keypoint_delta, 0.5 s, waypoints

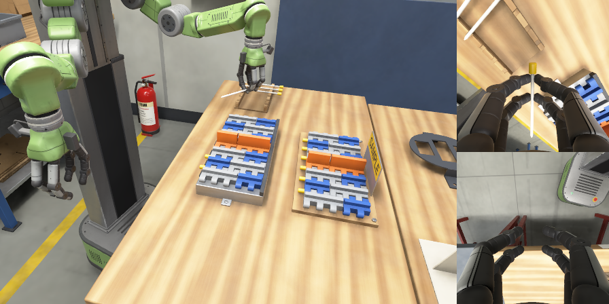R -329 462 517, 0 100 0, 24 0 97, 31, tips 19 -24 147, 18 24 147, -18 23 147, -18 -24 146. L 92 475 1069, 0 100 0, 58 0 -81, 1, tips 19 7 147, 18 -9 147, -18 -9 147, -18 8 146. Base. Camera 1434, 2 58 82, 100 -3 0

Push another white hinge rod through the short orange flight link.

R500500500501500504498500495i500499500m500500500r500501500 L432501424503500514496500489t500494497i500509496m500507497r500493497 B500500500
